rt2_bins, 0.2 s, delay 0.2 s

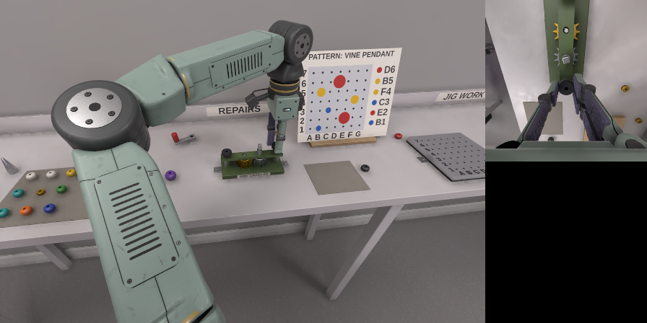R 736 -95 79, 0 0 -100, 99 12 0, 25. Camera 240 0 445, 76 0 -66, -1 -100 0

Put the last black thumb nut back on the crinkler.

0 128 128 127 130 128 137 254
